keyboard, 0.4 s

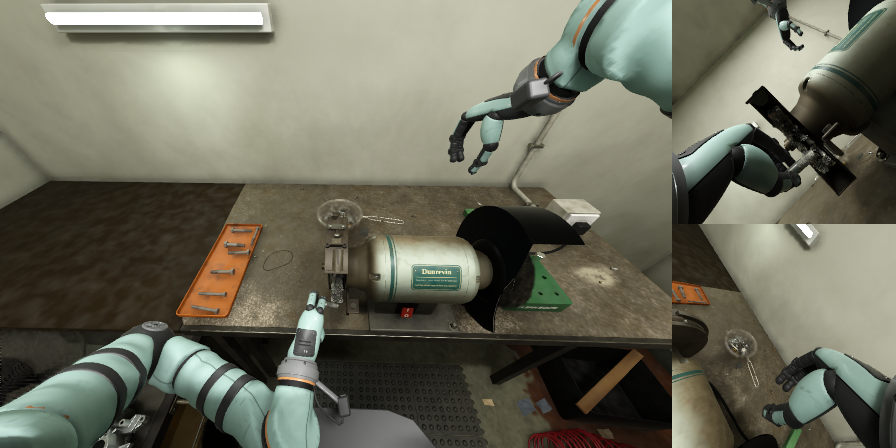R 217 179 346, 0 100 0, -27 0 96, 28, tips 13 19 105, 18 60 106, 3 60 106. L -33 435 224, 10 55 83, -6 83 -55, 7, tips 12 -29 105, 18 -47 105, 2 -48 105. Base. Head 2 40. Camera 551, 0 68 73, 100 0 0

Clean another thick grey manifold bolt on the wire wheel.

R> x1 L> x7
